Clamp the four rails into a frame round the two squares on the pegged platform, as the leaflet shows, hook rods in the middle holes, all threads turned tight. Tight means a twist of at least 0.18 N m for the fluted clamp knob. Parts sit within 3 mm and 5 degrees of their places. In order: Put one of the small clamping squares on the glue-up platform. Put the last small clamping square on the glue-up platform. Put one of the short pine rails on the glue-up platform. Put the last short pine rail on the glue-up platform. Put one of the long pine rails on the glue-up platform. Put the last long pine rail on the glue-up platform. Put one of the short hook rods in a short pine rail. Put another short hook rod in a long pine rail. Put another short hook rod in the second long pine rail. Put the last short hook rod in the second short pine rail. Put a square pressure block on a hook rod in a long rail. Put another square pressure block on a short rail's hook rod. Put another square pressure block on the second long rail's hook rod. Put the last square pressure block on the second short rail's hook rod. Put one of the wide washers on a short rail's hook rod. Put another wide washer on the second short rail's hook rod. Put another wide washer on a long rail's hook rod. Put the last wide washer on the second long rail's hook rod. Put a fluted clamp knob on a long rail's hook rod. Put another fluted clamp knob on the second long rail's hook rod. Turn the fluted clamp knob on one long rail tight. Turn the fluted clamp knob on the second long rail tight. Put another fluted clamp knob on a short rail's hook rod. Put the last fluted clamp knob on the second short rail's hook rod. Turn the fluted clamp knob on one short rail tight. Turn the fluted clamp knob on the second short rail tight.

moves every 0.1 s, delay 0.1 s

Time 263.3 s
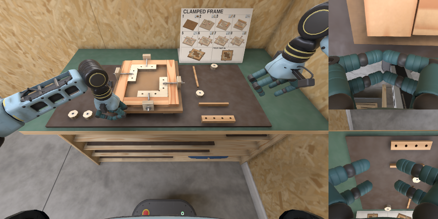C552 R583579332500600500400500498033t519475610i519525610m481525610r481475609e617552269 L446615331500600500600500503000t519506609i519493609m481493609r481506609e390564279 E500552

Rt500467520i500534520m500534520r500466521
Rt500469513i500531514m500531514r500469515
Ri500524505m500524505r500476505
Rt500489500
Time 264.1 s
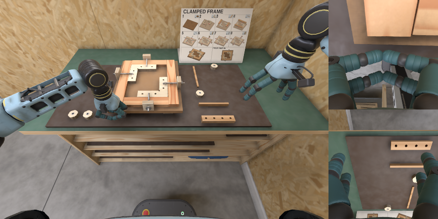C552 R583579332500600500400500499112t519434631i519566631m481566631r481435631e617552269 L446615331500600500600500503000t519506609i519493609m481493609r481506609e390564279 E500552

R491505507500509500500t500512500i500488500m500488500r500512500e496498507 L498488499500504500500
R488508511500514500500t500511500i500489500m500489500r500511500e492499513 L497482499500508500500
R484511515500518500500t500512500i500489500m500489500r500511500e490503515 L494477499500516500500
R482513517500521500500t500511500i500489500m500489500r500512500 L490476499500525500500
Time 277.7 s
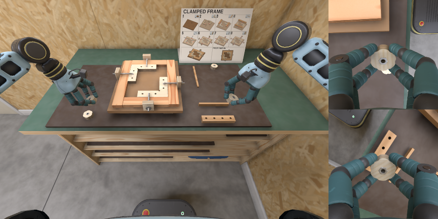C552 R560589335470595496450488586016t519484630i519516631m481516630r481483631e614557274 L425597341534594505502504400017t519516630i519483630m481483630r481516631e380557267 E500552

R477508504489527508500 L514491499
R485505502493518505500
R493503500497509503500
L500499499500500499500
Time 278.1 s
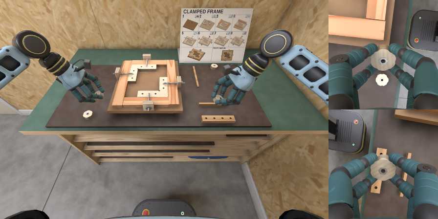C552 R550592337459591495485499599016t519484630i519516631m481516630r481483631e612559276 L432592341541591505512500401017t519516630i519483630m481483630r481516631e381556268 E500552

R500500499500501501500 L500499499
R500499499
hold
hold
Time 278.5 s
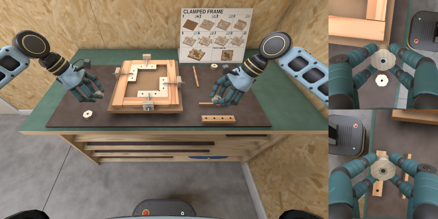C552 R550592337458591495488500599016t519484630i519516631m481516630r481483631e612559276 L432592341542591505513500401017t519516630i519483630m481483630r481516631e381556268 E500552

B506504498
B516510494
B528518490
B538524488
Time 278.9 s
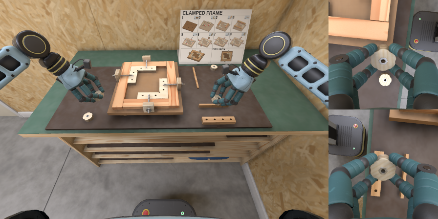C552 R549592338457590496488499599016t519484630i519516631m481516630r481483631e612559277 L432591342542591506513500401017t519516630i519483630m481483630r481516631e381556268 E500552

B545528485
B549531483
B551532483
B549531484
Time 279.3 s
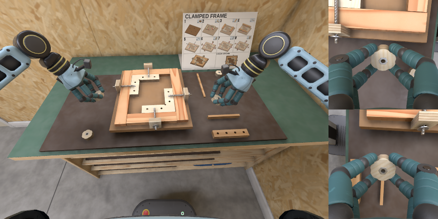C552 R550592337458591495488500599016t519484630i519516631m481516630r481483631e614559274 L432592341542591505512500401017t519516630i519483630m481483630r481516631e383556265 E500552

B545528485
B538524487
B529518490
B517511494
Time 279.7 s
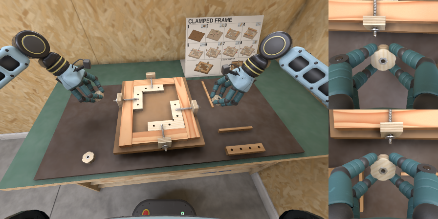C553 R550592336458591495488500599016t519484630i519516631m481516630r481483631e614559273 L433592341542590505512500401017t519516630i519483630m481483630r481516631e382556265 E500552

B507504497
hold
hold
Lt499493497i501514494m501514494r501486494
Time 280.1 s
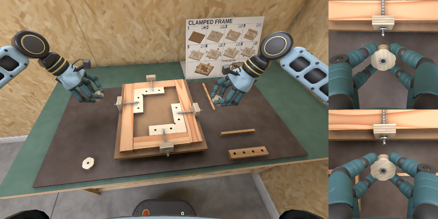C552 R550592336458591495488499599016t519484630i519516631m481516630r481483631e613559275 L432592341542591505512500401017t519516630i519483630m481483630r481516631e380556268 E500552

hold
hold
Ri501486495m501486495r501516494 Li501513495m501514494r501486494
Ri501486495m501486495r501516494
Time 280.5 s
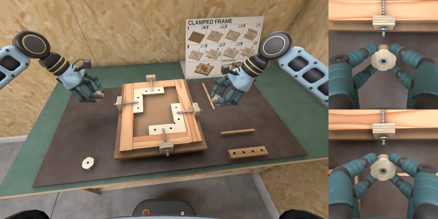C552 R550592337458591495488500599016t519484630i519516631m481516630r481483631e612559275 L432592341542591505512500401017t519517630i519484630m481484630r481517630e381556268 E500552

Rt499507498i501486495m501486495r501516494
Ri501486494m501486494r501516493
Ri501486494m501486494r501516493
Ri501486494m501486494r501516493
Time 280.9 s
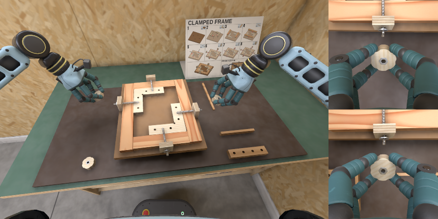C552 R550592337458591495488500599017t519484630i519516631m481516630r481483631e612559276 L432592341542591505512500401017t519517630i519484630m481484630r481517630e381556268 E500552

R500500499500500501500i501486495m501486495r501516494 L500500499500500499500
R500502498500500504500i501486495m501486495r501516494 L501501498501500496500
R499504499499500510500i501487495m501486495r501516494 L501504499501500490500
R498509499497500519500i501486495m501486495r501516494 L502509499502500481500
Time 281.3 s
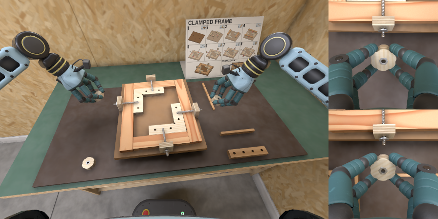C552 R549593337455589495488500599017t519484630i519516631m481516630r481483631e612559275 L433592341545589506512500401017t519517630i519484630m481484630r481517630e381556268 E500552

R497514499496500528500i501486494m501486494r501516493 L503514499503500472500
R496519499496499536500i501486494m501486494r501516493 L504519499505500464500
R495522500496500542500i501486495m501486495r501516494 L504522499506499458500
R495524500495500545500i501486495m501486495r501516494 L504525500506499455500
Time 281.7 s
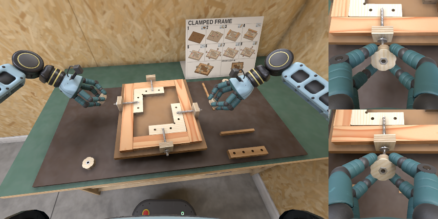C552 R547597337427568490487500599016t519484630i519516630m481516630r481483631e614565271 L435597341573568508512499401017t519517630i519484630m481484630r481517630e378560262 E500552

R495525500495500545500i501487495m501486495r501516494 L504525501506498455500
R494524500495500542500i501486495m501486495r501516494 L505523501506499458500
R494521499496501536500i501486495m501486495r501516494 L505520500505499464500e525547506
R495515498497501526500i501486494m501486494r501516493 L504515499504499473500e524540506
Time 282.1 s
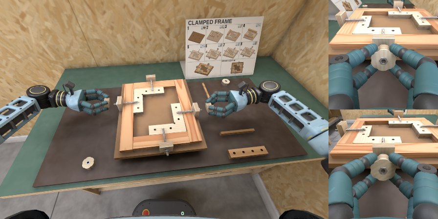C552 R545605337403521487486500599017t519484630i519516631m481516630r481483631e609578269 L437605342597521512513500401017t519517630i519484630m481484630r481517630e381572260 E500552

R497509498498500517500i501486494m501486494r501516493 L503510498502499482500e519529504
R498504498499500509500i501486494m501486494r501516493e487513504 L502505497
Ri501487495m501486495r501516494
L501500499500500499500
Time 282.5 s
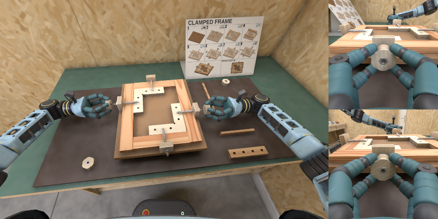C552 R544608337401500487487500599016t519484630i519516630m481516630r481483630e603586270 L437608342599500514514500401017t519517630i519484630m481484630r481517630e388583261 E500552

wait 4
R500499499
hold
hold
R499499499
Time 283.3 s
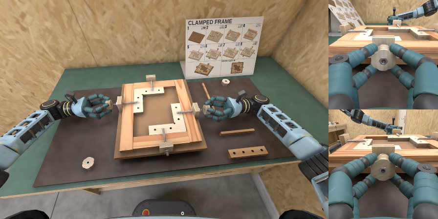C552 R544608337401500487487500599016t519484630i519516630m481516630r481483631e602587270 L438608342599500514514500401017t519517630i519484630m481484630r481517630e388583262 E500552

R498499499 L502499499500501500500
R496499498e496504500 L503499500e505505503
R495499498e495506499 L505499500500501500500e506506503
R495499498e495506499 L506499500500501500500e506507503
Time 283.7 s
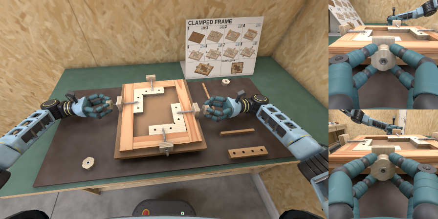C552 R543608337401500487487500599016t519484630i519516630m481516630r481483631e602587270 L438608342599500513513500401017t519517630i519484630m481484630r481517630e389584262 E500552

R495499498 L506499500e505506502
R494499498 L506499500t499493498i501513495m501514494r501485494e505506501
R493499498 L506499500i501513495m501514494r501485494e505506501
R494499498 L506499499i501513495m501514494r501485494e505506501
